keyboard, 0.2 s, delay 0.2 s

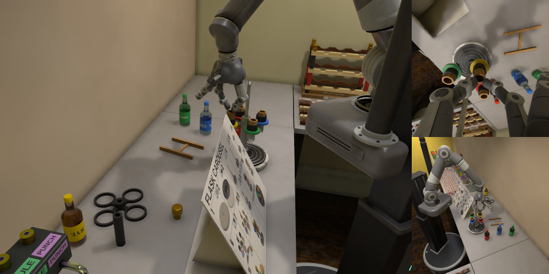R 101 427 1050, 13 98 18, -74 -3 67, 9, tips 0 -18 176, 30 123 159, 0 14 178, -30 125 157. Base. Camera 660, 2 47 88, 100 -3 0

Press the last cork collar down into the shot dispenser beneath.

> a1 f6 x9 thumb 0 2 -1 index 0 -1 2 middle 0 -2 -1 ring 0 -1 0
